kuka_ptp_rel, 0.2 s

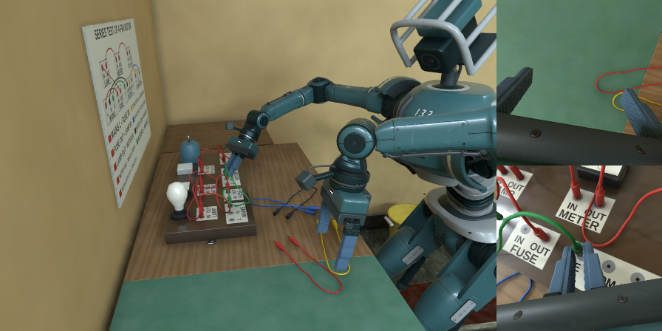R joints 93 56 -103 91 93 -37 -3, 610 -247 77, 56 39 -73, 58 -81 1, 11. L joints -25 121 27 108 -69 71 -149, 443 358 174, 19 0 -98, 0 -100 0, 110. Torso joints 320. Base. Camera 641 956 595, -8 -92 -38, -99 10 -5

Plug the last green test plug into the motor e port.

R: PTP_REL {A1 -0.43, A2 -0.10, A3 -0.07, A4 -0.09, A5 -0.27, A6 0.42, A7 0.07}
R: GRIP(0.0)
